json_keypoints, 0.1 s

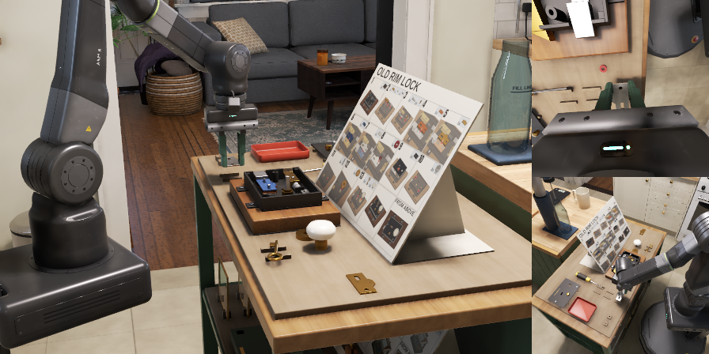R 445 -14 68, 0 -1 -100, -91 41 0, 28. Base. Camera -429 -1302 542, 57 76 -31, 80 -61 -2
{"arm": {"points": [446.0, -13.0, 187.8, 467.1, -23.8, 67.8, 423.8, -4.2, 67.8]}, "base": [0.0, 0.0, 0.000]}

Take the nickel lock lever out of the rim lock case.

{"arm": {"points": [446.5, -9.3, 161.3, 465.3, -18.4, 41.3, 427.5, -1.2, 41.3]}, "base": [0.1, 0.0, 0.000]}
